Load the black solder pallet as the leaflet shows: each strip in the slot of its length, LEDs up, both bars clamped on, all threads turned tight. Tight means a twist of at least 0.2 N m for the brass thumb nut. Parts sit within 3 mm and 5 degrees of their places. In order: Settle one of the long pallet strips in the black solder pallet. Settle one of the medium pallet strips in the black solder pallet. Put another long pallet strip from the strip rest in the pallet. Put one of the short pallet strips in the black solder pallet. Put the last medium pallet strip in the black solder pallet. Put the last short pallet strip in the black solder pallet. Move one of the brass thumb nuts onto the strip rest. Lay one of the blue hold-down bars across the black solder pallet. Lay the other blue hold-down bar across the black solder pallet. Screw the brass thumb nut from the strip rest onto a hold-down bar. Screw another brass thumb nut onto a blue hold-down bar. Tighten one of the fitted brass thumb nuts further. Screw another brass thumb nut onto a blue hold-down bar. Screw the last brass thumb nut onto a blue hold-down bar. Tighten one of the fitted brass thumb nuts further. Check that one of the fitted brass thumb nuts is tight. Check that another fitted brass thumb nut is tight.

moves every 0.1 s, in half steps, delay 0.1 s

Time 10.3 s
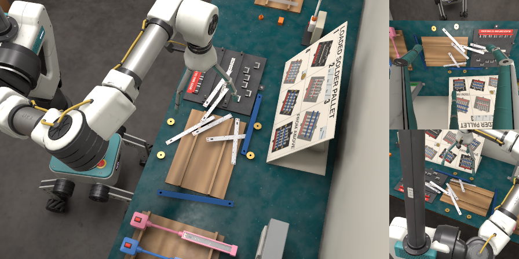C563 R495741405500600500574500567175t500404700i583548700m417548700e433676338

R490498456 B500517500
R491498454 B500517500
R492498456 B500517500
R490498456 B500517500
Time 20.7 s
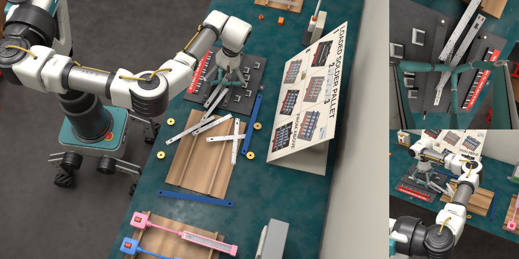C563 R509812457482598499416485553007t500483667i505503667m495503667e459722393

R538444554487580495500e513468557
R552466572486606493500e519478581
R561484583484624492500e518488599
R563494588485632491500e517498608
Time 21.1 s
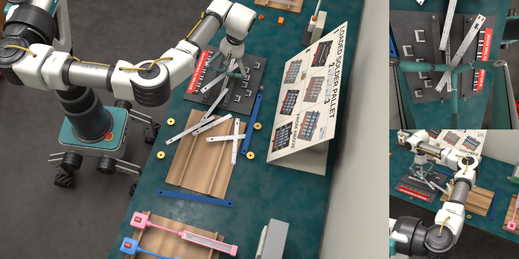C563 R514804464484599500440490579007t500483667i505503667m495503667e461717400

R563504588486634493500e511508613
R558514582488626492500e505516611
R543528562493594494500e502524588
R527536539496560495500
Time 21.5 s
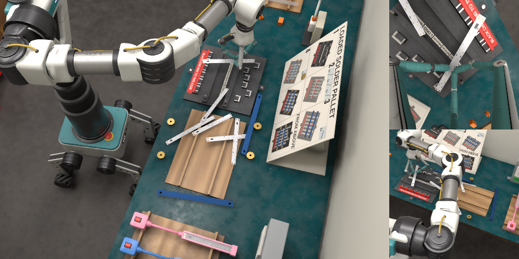C563 R525804478488599502507499600007t500483667i505503667m495503667e463718418

R512528519
R503516507
hold
hold
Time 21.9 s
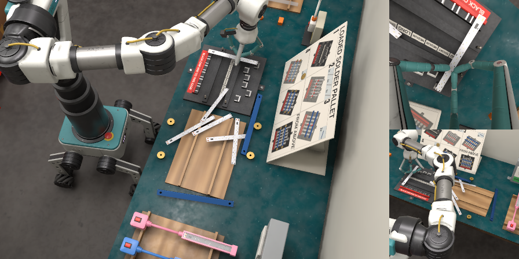C563 R529809483490599503532500595007t500483667i505503667m495503667e463721425

hold
hold
R498506501498498496500
R500514500500496494500
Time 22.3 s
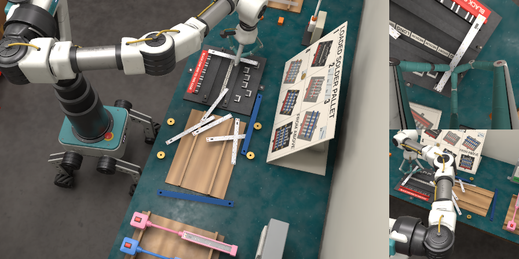C563 R529810483491600503533500595007t500483667i505503667m495503667e463721424

R500520500
R498518501
hold
R498504501
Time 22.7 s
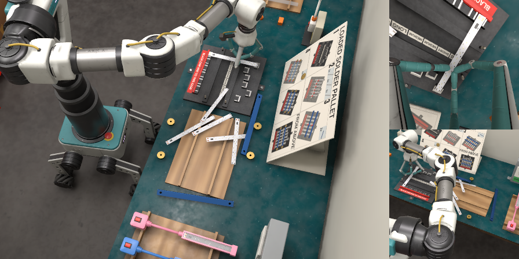C563 R529813482493600503531500595007t500483667i505503667m495503667e463722423

hold
hold
Ri498498498m502499498
Rt500500499i504502499m496502499
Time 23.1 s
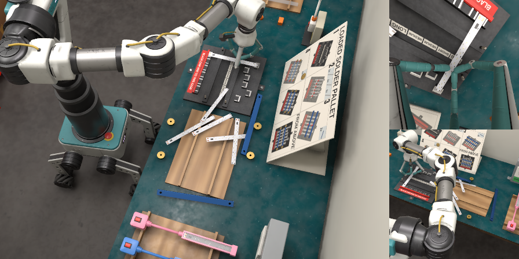C563 R529813482493600503531500595007t500483667i505503667m495503667e463722423

Rt500497500i511506500m489505500
Rt500496501i513507501m488506501
Rt500495502
hold
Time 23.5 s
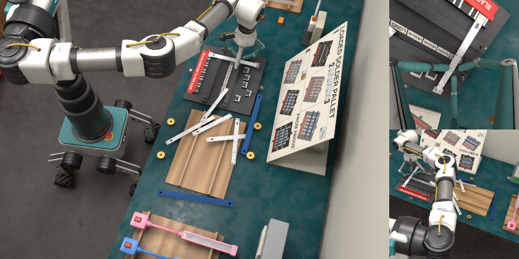C563 R529813482493600503531500595022t500482666i514509667m485508667e463722423

Ri501500500
Rt500497502
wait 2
R498480501t500495501i501501499m498501500
R496460495499496498500i501501499
R480448467497472493500t500498500i501501500
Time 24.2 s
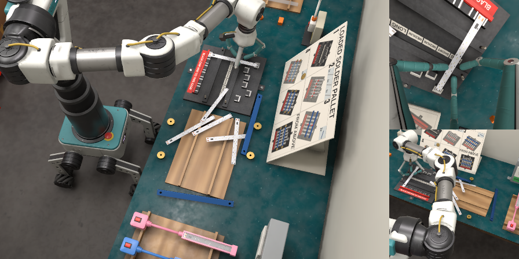C563 R529813482493600502531500595030t500477668i518511667m482510667e463722423

R456448432493444488500t500502499e494448394
R434464393489416483500e483444351
R417478370484398483500e470448335
R408492359480388484500e455456332
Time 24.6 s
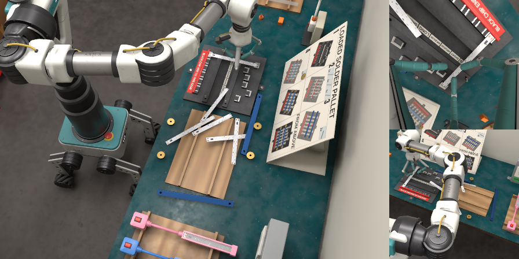C563 R525805473499600498507502600033t500477667i519512667m480511667e463715409

R403496356477384486500e447462342
R408498363474388489500e440466358
R413500376473398492500e441472380
R430500401474418496500e449476409
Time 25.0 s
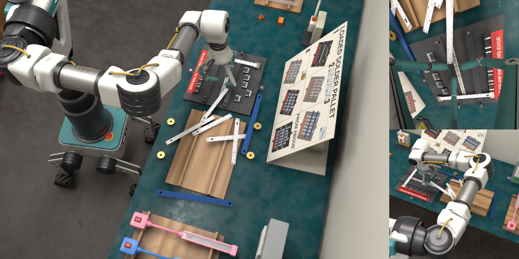C563 R512804449512599490449515585033t500477667i519512667m480511667e455707382

R448500428480440498500
R470498459487464499500
hold
hold
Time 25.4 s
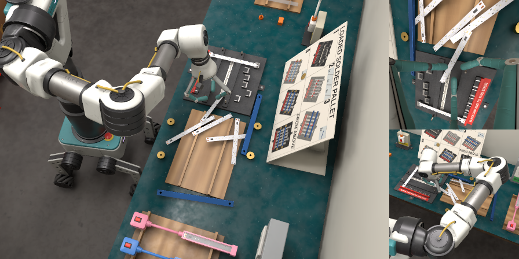C563 R504804435520597485422525557033t500477667i519512667m480511667e448704370

hold
hold
R502512499
R505526496
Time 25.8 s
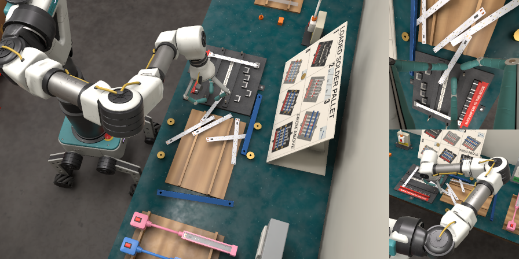C563 R503804434520597484420526555033t500477667i519512667m480511667e447704369

R506540493
R506542493
R505538496
R506528498
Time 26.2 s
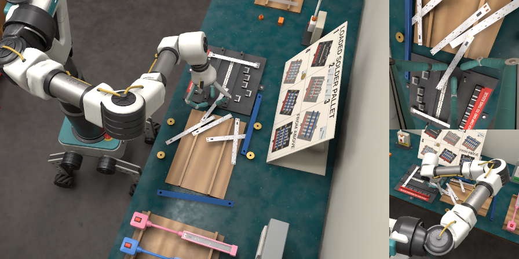C563 R504810433520597484420526555033t500477667i519512667m480511667e448707369

hold
R500508500
hold
hold
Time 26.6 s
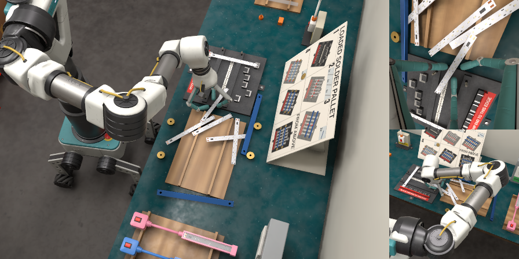C563 R505813433520597484420526555033t500477667i519512667m480511667e448710370

hold
Rt500502500i498498500m502499500
Rt500505500i496497500m504498500
Rm504498500
Rt500505500i496498500m504498500
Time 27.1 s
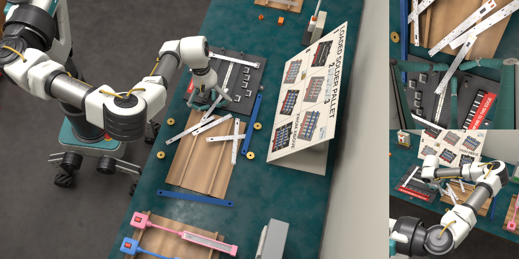C563 R505814433520597484420526555026t500481667i516509667m483510667e448710370

Rt500505500i496498500m504498500
Rt500505500i496498500m504498500
Rt500499500i496497500m504497500
Ri496497500m504497500
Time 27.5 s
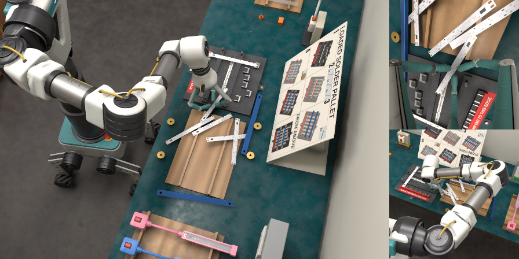C563 R505813433520597484420526555017t500485668i512508667m488508667e448710370

Ri496497500m504497500
Ri496497500m504497500
Ri496497500m504497500
Ri495497500m504497500
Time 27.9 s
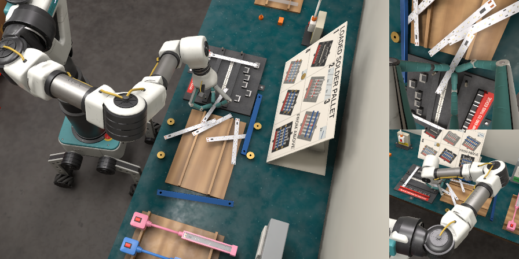C563 R505813433520597484420526555012t500482668i508505668m492505668e448710370

Ri495497500m504497500
Ri499499499m500499499
Rt500504498i497498497m503498497
Rm504498497
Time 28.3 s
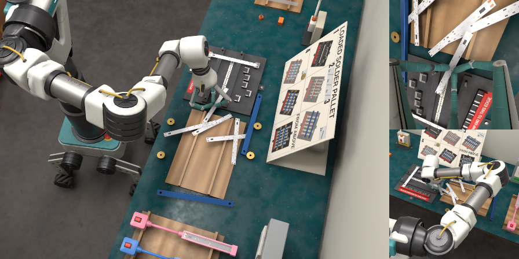C563 R505813433520597484420526555008t500482668i505503668m494504668e448710370

hold
hold
hold
R499482503
R500464506502504499500
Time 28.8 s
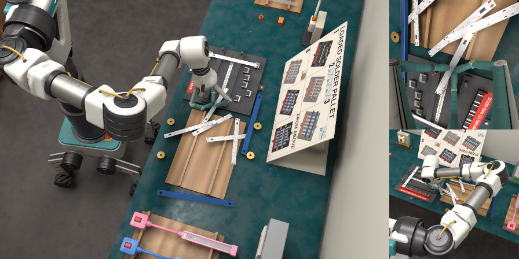C563 R505813433520597484420526555007t500483667i505503667m494504667e448710370

R508444525506524500500
R514436548515548500500e514476529
R527448580523580503500e530488555
R535466605528606505500e540502574
